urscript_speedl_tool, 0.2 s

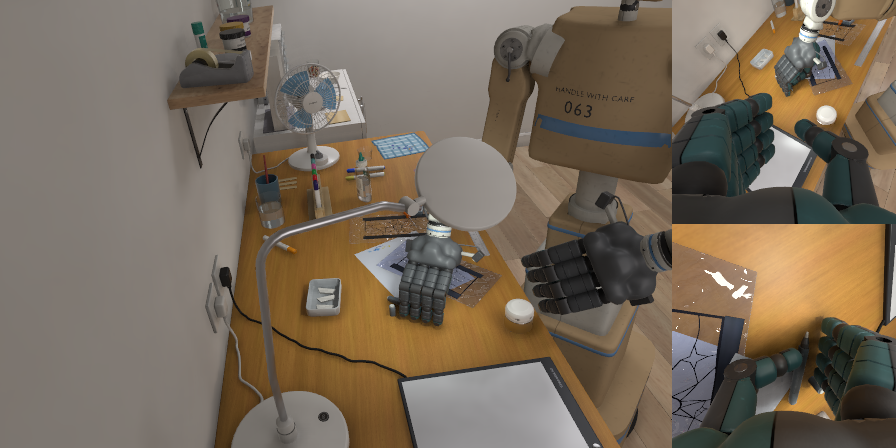R 138 876 947, -19 91 -38, -41 -42 -81, 25, tips 0 11 165, 43 62 184, 14 62 184, -14 62 184, -43 62 184. L 329 626 718, -60 62 51, 76 26 59, 30, tips 0 30 180, 43 -27 183, 14 -27 183, -14 -27 183, -43 -27 183. Camera 882, -6 54 84, 99 11 0

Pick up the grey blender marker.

speedl(in_tool([0.000, 0.000, 0.000, 0.00, 0.00, 0.00]), a=5) # right
rq_move(216) # right
set_thumb([0.000, 0.000, 0.000]) # right
set_index([0.000, -0.021, 0.000]) # right
set_middle([0.000, -0.021, 0.000]) # right
set_ring([0.000, -0.021, 0.000]) # right
set_little([0.000, -0.021, 0.000]) # right
speedl(in_tool([0.000, 0.000, 0.000, 0.00, 0.00, 0.00]), a=5) # left
rq_move(204) # left
set_thumb([0.000, 0.000, 0.000]) # left
set_index([0.000, 0.000, 0.000]) # left
set_middle([0.000, 0.000, 0.000]) # left
set_ring([0.000, 0.000, 0.000]) # left
set_little([0.000, 0.000, 0.000]) # left
